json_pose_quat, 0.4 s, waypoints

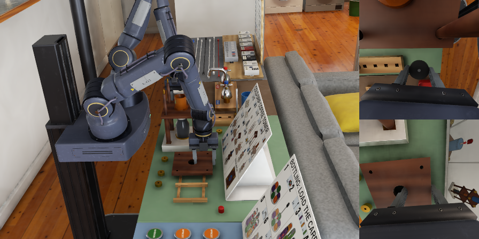R 407 -110 25, 0 0 -100, 100 0 0, 61. L 288 233 123, 1 0 -100, -99 13 -1, 50. Base. Camera 474 -1479 933, -10 88 -46, 99 7 -7
{"right": {"position": [0.407, -0.110, 0.025], "rotation": [0.002, -0.707, -0.708, -0.001], "gripper": 0.061}, "left": {"position": [0.288, 0.233, 0.123], "rotation": [0.004, -0.659, 0.752, -0.001], "gripper": 0.050}, "base": [0.000, 0.000, 0.000]}

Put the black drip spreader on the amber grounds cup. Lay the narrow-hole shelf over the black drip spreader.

{"right": {"gripper": 0.052}, "left": {"position": [0.296, 0.213, 0.268], "rotation": [-0.001, -0.656, 0.755, 0.001], "gripper": 0.040}}
